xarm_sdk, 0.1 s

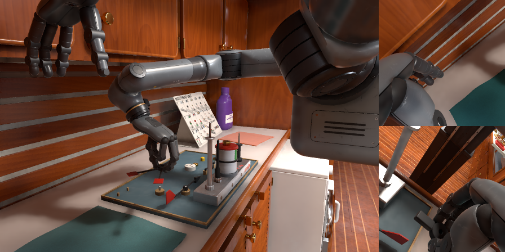R 453 74 148, 1 0 -100, -100 -6 -1, 20, tips 17 27 123, 25 64 125, 6 63 124, -14 43 57. L 429 335 397, 0 0 -100, -100 0 0, 96, tips 17 13 122, 29 -106 123, 6 -107 125, -18 -107 121. Base. Camera 48 630 390, 49 -85 -20, -87 -50 -1
right.set_servo_cartesian([453.3, 73.7, 148.4, -179.6, -0.1, -86.5])
right.set_gripper_position(174)
right.move_thumb(16.9, 27.2, 123.4)
right.move_index(25.1, 64.1, 124.5)
right.move_middle(5.6, 62.6, 124.4)
right.move_ring(-13.5, 42.6, 56.7)
left.set_servo_cartesian([428.6, 335.4, 397.3, -179.7, -0.2, -90.0])
left.set_gripper_position(850)
left.move_thumb(16.9, 12.6, 122.0)
left.move_index(29.1, -106.0, 123.5)
left.move_middle(5.6, -106.9, 124.6)
left.move_ring(-18.0, -107.0, 121.0)
base.move(0.0, 0.0, 0.0)

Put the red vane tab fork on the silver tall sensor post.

right.set_servo_cartesian([420.4, 75.5, 194.2, -180.0, 0.0, -86.6])
right.set_gripper_position(41)
right.move_thumb(17.9, 42.0, 119.5)
right.move_index(24.1, 57.1, 122.5)
right.move_middle(5.6, 54.6, 121.4)
right.move_ring(-13.4, 42.6, 56.6)
left.set_servo_cartesian([428.5, 334.8, 397.5, -179.7, -0.2, -90.0])
